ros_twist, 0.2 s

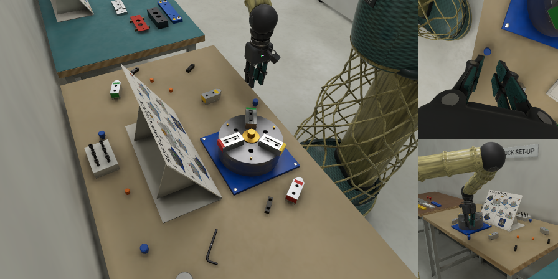R 555 18 122, 0 1 -100, 96 29 1, 28. Base. Camera 867 879 832, -11 -64 -76, -99 16 1

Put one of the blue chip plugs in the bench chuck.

twist: {linear: {x: -0.016, y: -0.060, z: -0.136}, angular: {x: 0.00, y: 0.00, z: 0.00}}
gripper: {position: 0.028}
cmd_vel: {linear: {x: 0.000, y: 0.000}, angular: {z: 0.00}}
